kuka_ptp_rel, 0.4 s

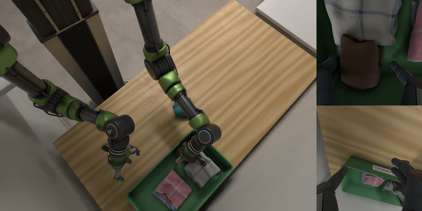R joints -28 -6 119 -48 -95 -99, 467 -128 915, 27 -1 -96, -46 87 -14, 100, tips 0 -58 146, 12 58 146, -12 58 146. L joints -4 17 78 42 -88 99, 574 104 812, 0 -5 -100, 7 -100 5, 100, tips 0 59 145, 12 -58 146, -12 -58 146. Torso joints 651. Base. Camera 561 -53 1750, -26 20 -94, 60 80 1

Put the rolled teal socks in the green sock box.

R: GRIP(99.9)
L: PTP_REL {A1 0.32, A2 -0.29, A3 1.49, A4 -0.40, A5 -0.96, A6 0.39}
L: GRIP(99.8)
